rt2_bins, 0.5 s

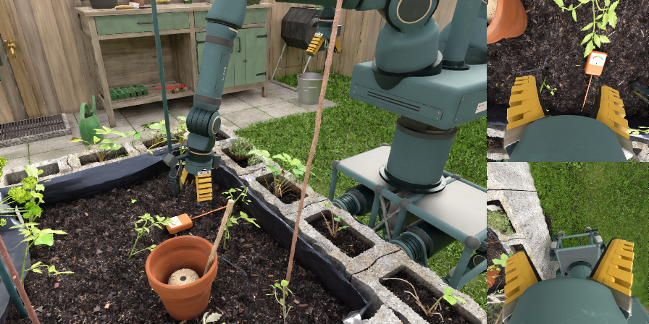R 465 22 429, 0 0 -100, 0 -100 0, 87. L 228 670 177, 0 19 -98, 100 1 0, 73. Camera -471 940 672, 75 -45 -48, -52 -86 0

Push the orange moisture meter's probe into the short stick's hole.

0 128 128 128 128 128 128 1 185 128 66 123 127 127 43
